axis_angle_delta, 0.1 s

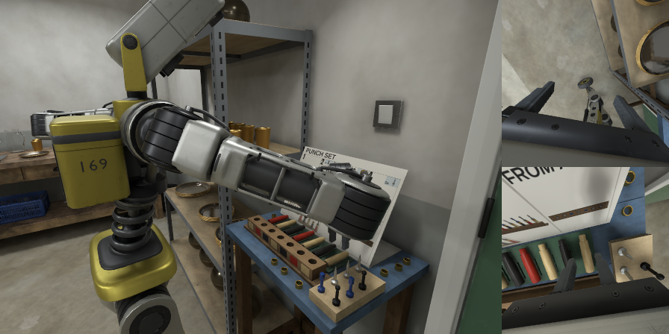R 489 -237 69, 10 -1 -99, -6 -100 0, 35. L 120 471 144, 0 0 -100, 78 -63 0, 110. Base. Camera -79 -628 482, 54 80 -28, 83 -56 -2

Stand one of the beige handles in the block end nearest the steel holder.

right position: 0.4 0.0 -0.9; rotation: -0.02 1.00 0.03 2.0
left position: 0.0 0.0 0.0
base: 0.0 0.0 0.0
